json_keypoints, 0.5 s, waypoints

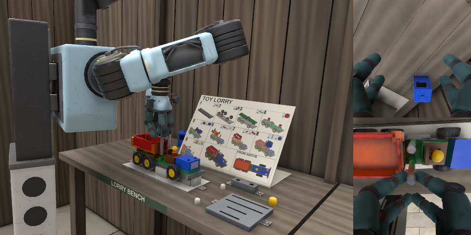R 282 -41 157, 0 1 -100, 28 -96 -1, 7, tips 19 -12 131, 19 10 131, -19 6 130, -19 -6 130. L 432 332 160, 0 0 -100, 58 81 0, 87, tips 18 52 131, 19 -52 131, -19 -51 131, -19 52 132. Base. Camera -141 -899 389, 49 85 -18, 87 -49 4
{"right": {"points": [282.2, -41.7, 277.4, 278.1, -28.1, 157.5, 285.6, -53.6, 157.3], "thumb": [18.6, -12.3, 130.8], "index": [18.6, 10.5, 131.2], "middle": [-18.6, 5.7, 129.7], "ring": [-18.6, -5.8, 129.7]}, "left": {"points": [432.4, 332.1, 280.1, 463.8, 375.4, 160.0, 401.2, 288.2, 160.2], "thumb": [18.4, 51.8, 131.3], "index": [18.6, -51.8, 131.4], "middle": [-18.6, -51.2, 131.4], "ring": [-18.6, 51.6, 131.7]}, "base": [0.0, 0.0, 0.000]}

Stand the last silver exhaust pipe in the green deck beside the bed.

{"right": {"points": [283.6, -42.0, 264.8, 279.4, -31.4, 144.9, 285.1, -50.6, 144.7], "thumb": [18.6, -3.2, 126.8], "index": [18.6, -3.7, 125.1], "middle": [-18.6, -4.1, 124.6], "ring": [-18.6, 4.0, 124.8]}, "left": {"points": [433.0, 331.6, 280.0, 464.3, 375.0, 159.9, 401.8, 287.8, 160.0], "thumb": [18.4, 51.1, 131.4], "index": [18.6, -52.1, 131.3], "middle": [-18.6, -51.5, 131.4], "ring": [-18.6, 51.0, 131.5]}, "base": [-0.1, -0.2, 0.000]}
